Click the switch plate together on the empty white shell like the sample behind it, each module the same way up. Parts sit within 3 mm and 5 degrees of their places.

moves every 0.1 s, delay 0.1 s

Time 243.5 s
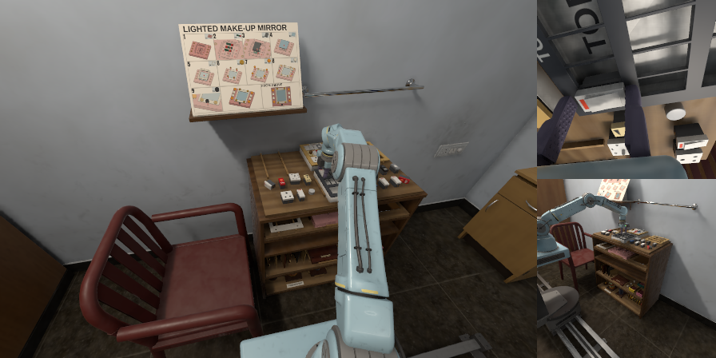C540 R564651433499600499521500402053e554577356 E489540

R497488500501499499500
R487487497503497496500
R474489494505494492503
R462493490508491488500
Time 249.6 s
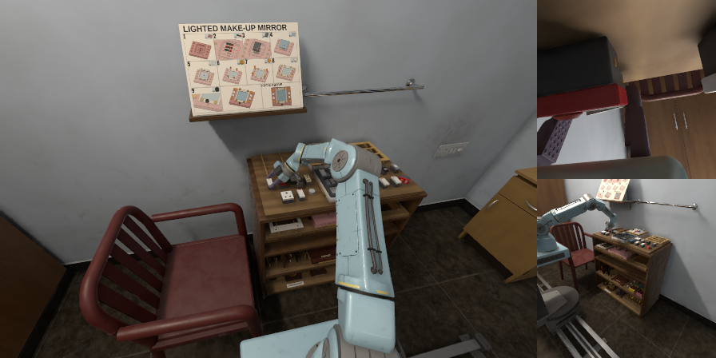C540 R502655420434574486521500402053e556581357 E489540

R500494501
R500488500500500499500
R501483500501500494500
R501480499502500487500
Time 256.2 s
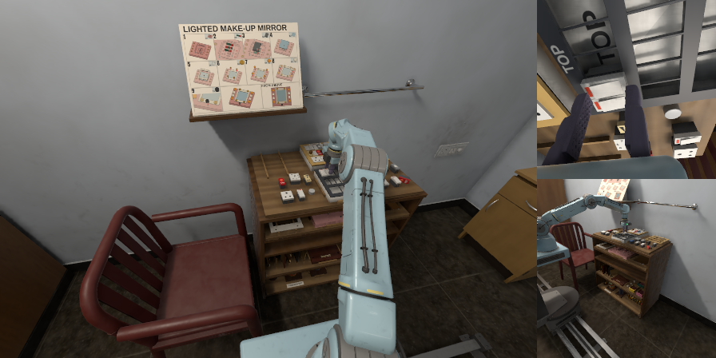C540 R570646436500600500520500402015e559580357 E489540

R499506505
R501509501
R500513501
R500515500
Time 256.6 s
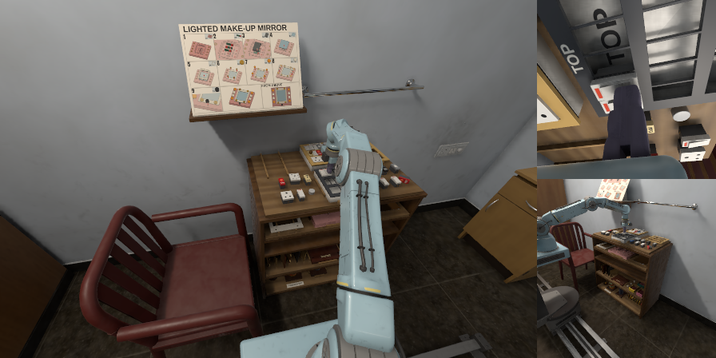C540 R570648438500600501520501402000e558583358 E489540

R500520500
R500520500
hold
hold
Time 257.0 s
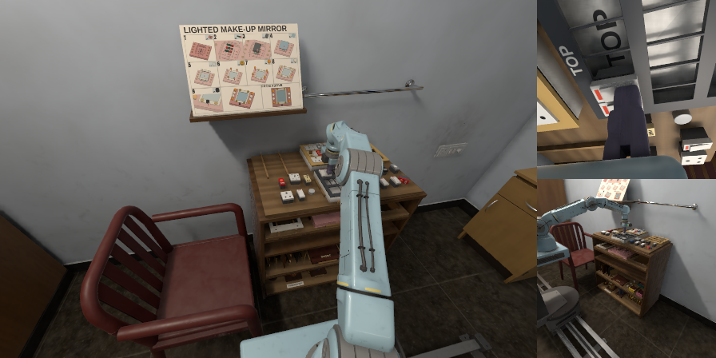C540 R570649438500600502520502402000e559582358 E489540

R500510500
R499501500
R498495500
R495490500499502500500
R488490499500512500500
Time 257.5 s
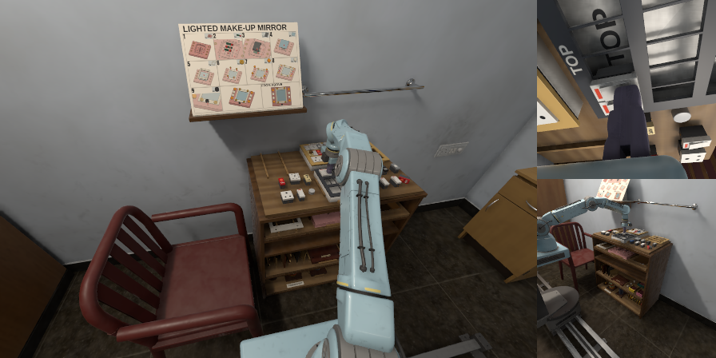C540 R569647437500600500520500402000e558582358 E489540

R480494498500523500540
R471497498500532500540
R466499498500537500540
R466500498500539500540
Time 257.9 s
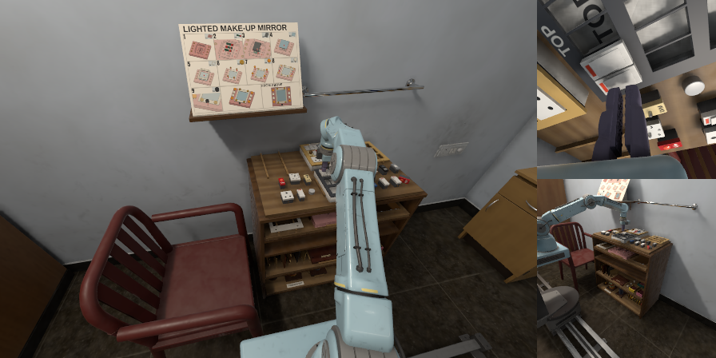C540 R559645437500600500482500402017e550578357 E489540

R469500498500539500530
R466501497500536501500
R463501497500532501500
R463502498500533500500
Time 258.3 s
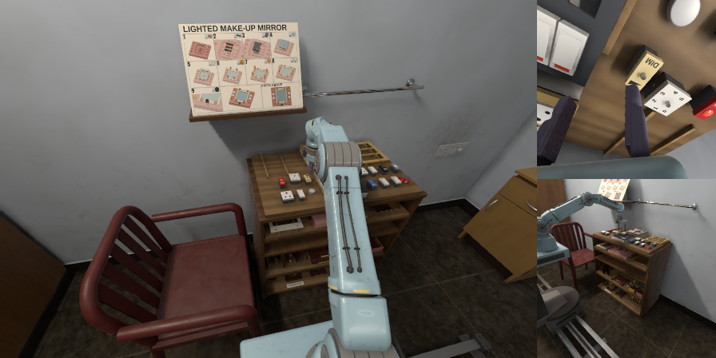C540 R542645436500600501429500430053e539575356 E489540

R465503498500536500500
R467503497500536500500
R471502498500532500500
R479502499499523500500
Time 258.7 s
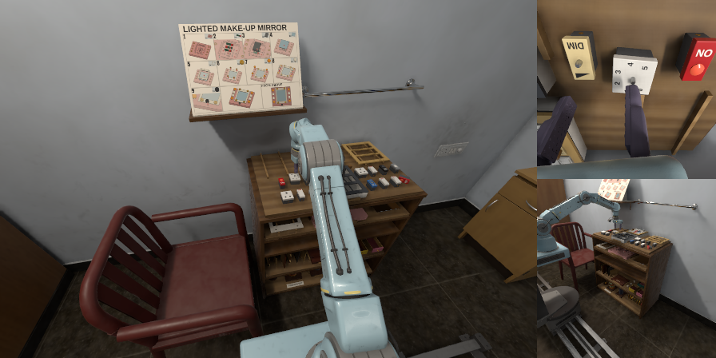C540 R529646435500600501405500469053e528575355 E489540

R487502499499515500500
R494501499500507500500
hold
hold
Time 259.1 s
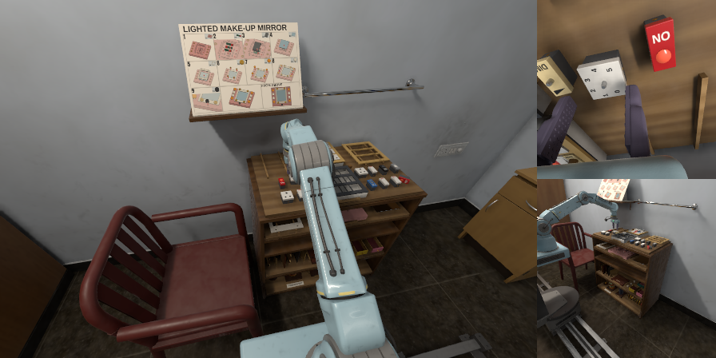C540 R525647434500600500401500488053e526575355 E489540

hold
R501506501
R502513502
R502518502
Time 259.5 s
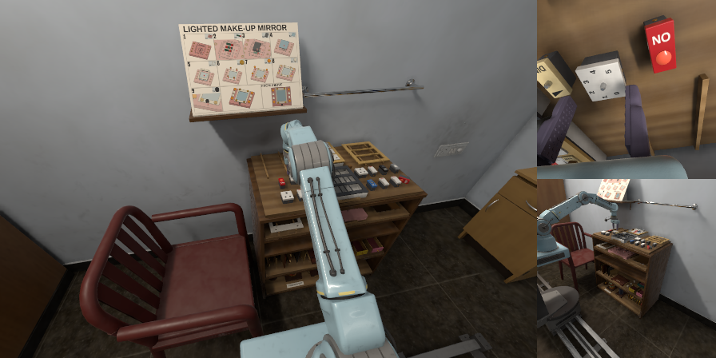C540 R525650435500600500401500488053e526577356 E489540

R501517501e497508504
R501511500e497505502
R501504500e499502501
hold
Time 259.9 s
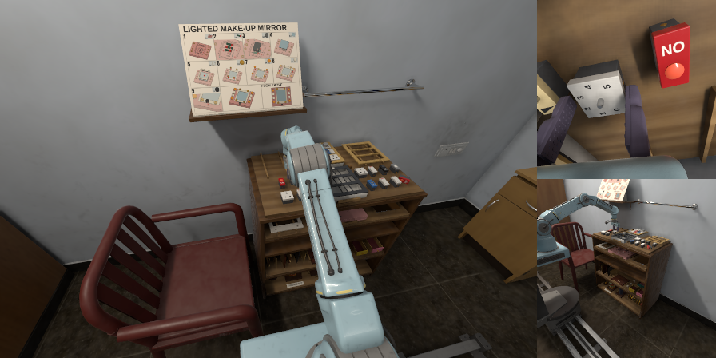C540 R525654435500600500401500488053e525579357 E489540

hold
R500500500500500500482
hold
hold
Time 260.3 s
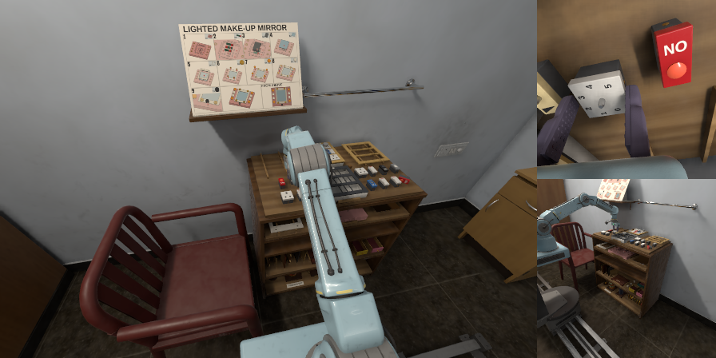C540 R526654435500600500401500488045e525579357 E489540

hold
hold
hold
hold
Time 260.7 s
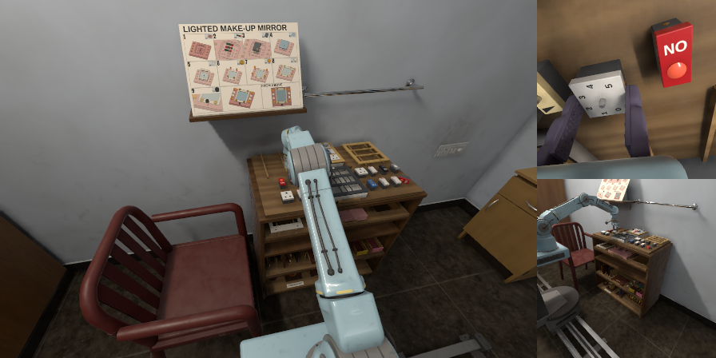C540 R526654435500600500401500488044e525579357 E489540

hold
R500494500
R499488499500499500500
R498481498500492500500
R496478496500483500500
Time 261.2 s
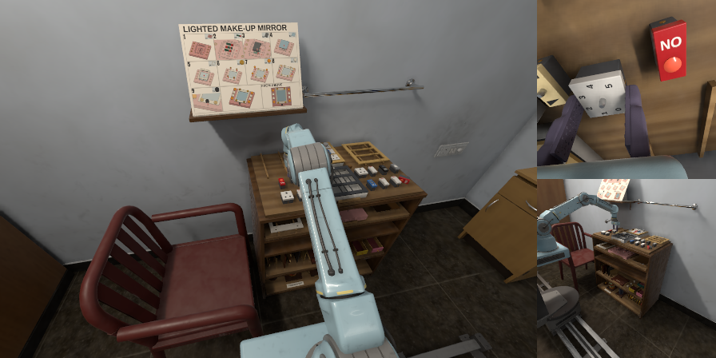C540 R525650435500600500401500483044e526577356 E489540

R493480493500473500500
R491486491500465500500
R490490491500462500500
R490492491500462500500
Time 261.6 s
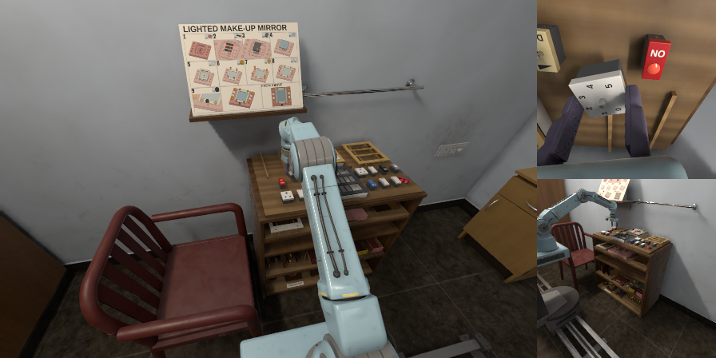C540 R521643431500600500421500439044e527570352 E489540

R489493490500461500500
R489494489500461500500
R490495490500461500500
R491495491500462500500
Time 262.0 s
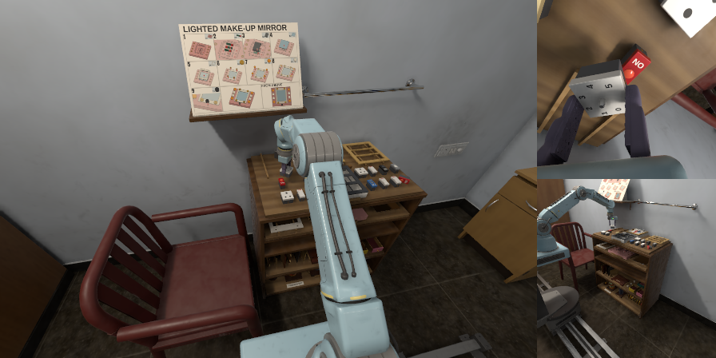C540 R517640427500600500468500405044e529565350 E489540

R492496492500464500500
R492496493500468500500
R494497495500477500500
R496498496500486501500
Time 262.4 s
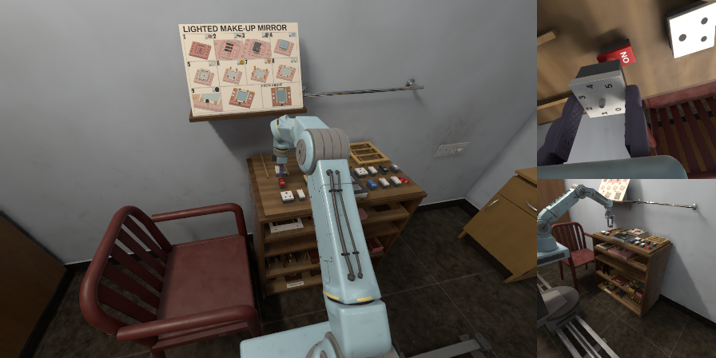C540 R513639424500600500514500401044e530563348 E489540

R499500498500494501500
R500500500500498500500
hold
hold
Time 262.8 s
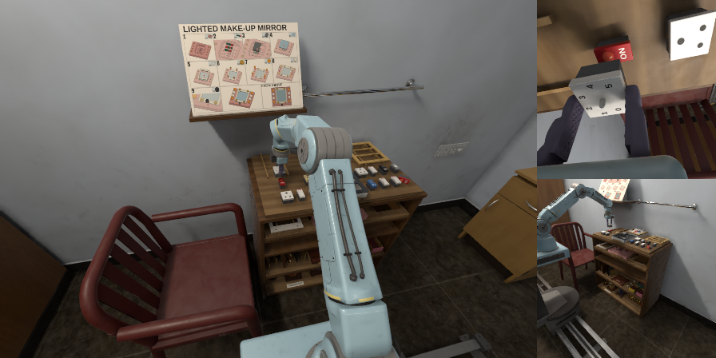C540 R513638423500600500520500402044e531562348 E489540

hold
B500495500
B500485500
R501500500 B501473500
B501463500
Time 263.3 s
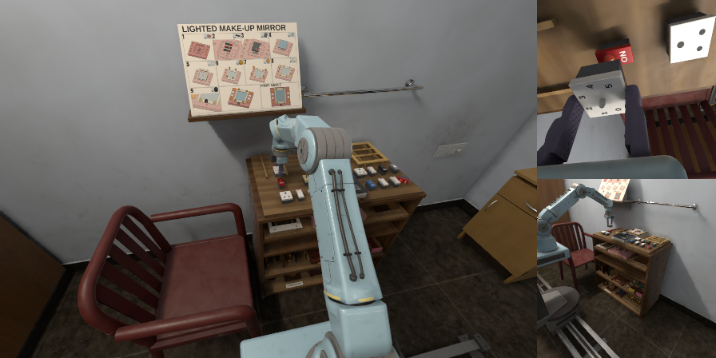C540 R513638423500600500520500402044e531562348 E489540

B500454500
B500446500
B501441500
B501438500
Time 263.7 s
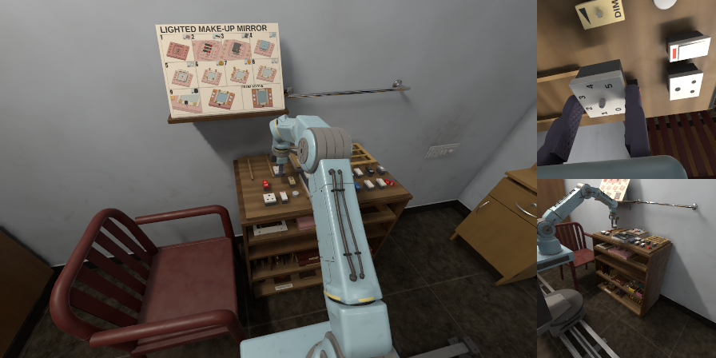C540 R513638423500600500520500402044e534562348 E489540

B501436500
B501437500
B500439500
B500442500
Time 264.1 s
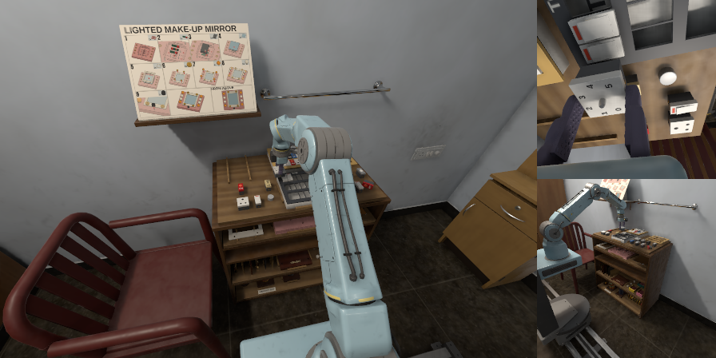C540 R513639423499600500520500402044e534562348 E489540

B501448500
B501456500
B500466500
B500477500
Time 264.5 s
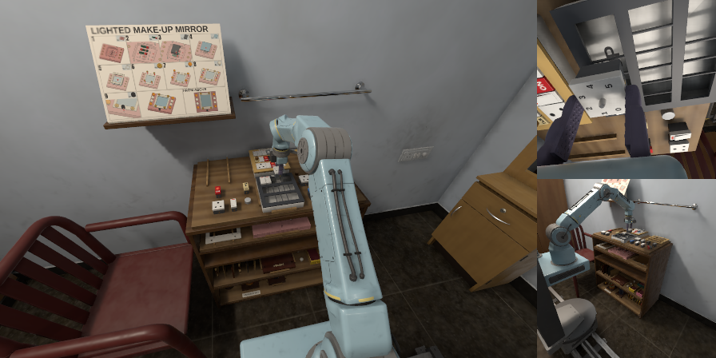C540 R513639423499600500520500402044e532562348 E489540

B501487500
hold
hold
hold
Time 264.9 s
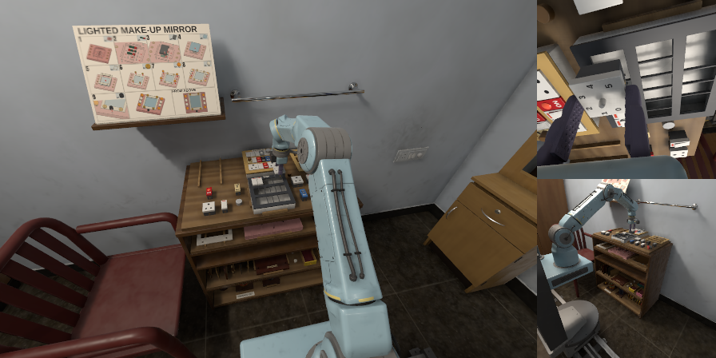C540 R513638423499600500520500402044e530562348 E489540

hold
hold
hold
R499511499
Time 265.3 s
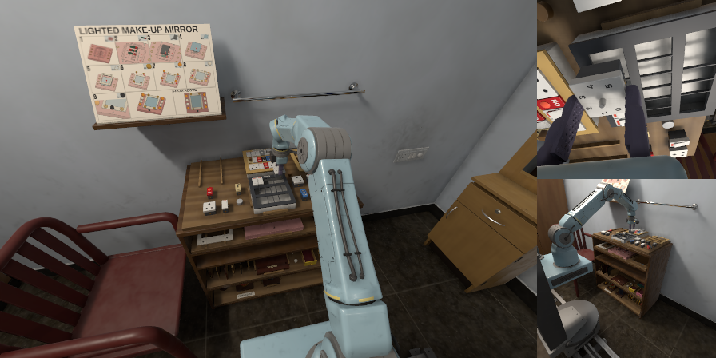C540 R513638423500600500520500402044e531562348 E489540

R499521499
R499523500
R500518500
R500509500
